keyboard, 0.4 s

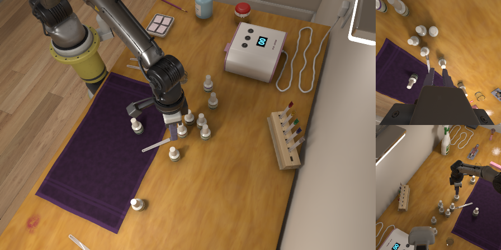R -88 635 293, -6 100 -6, 25 -5 -97, 20. Camera 775, -7 89 44, 100 7 0

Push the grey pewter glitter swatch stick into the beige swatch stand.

> a42 f54 w29 k1 q6 j11
